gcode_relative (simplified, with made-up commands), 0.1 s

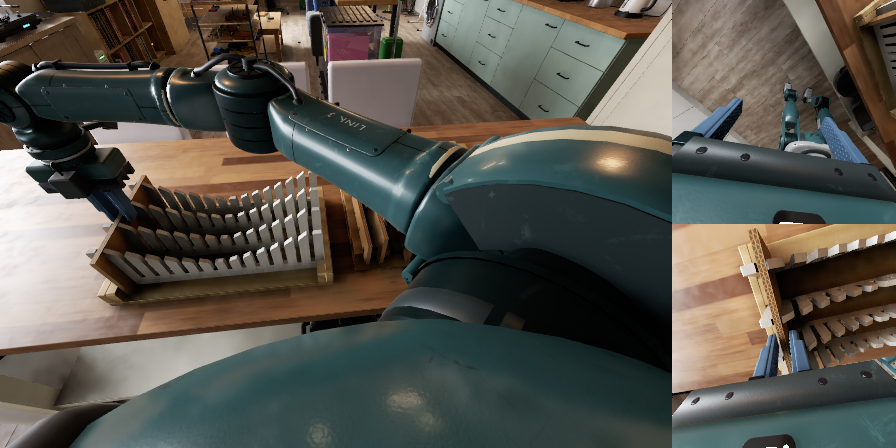R 592 -21 118, 0 0 -100, -63 -77 0, 17. L 318 243 295, 0 0 -100, 0 -100 0, 110. Base. Head -46 49. Camera 84 -56 466, 46 -47 -75, -72 -70 0

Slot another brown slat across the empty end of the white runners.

T1 G91 G1 X-3.5 Y-4.1 Z15.2
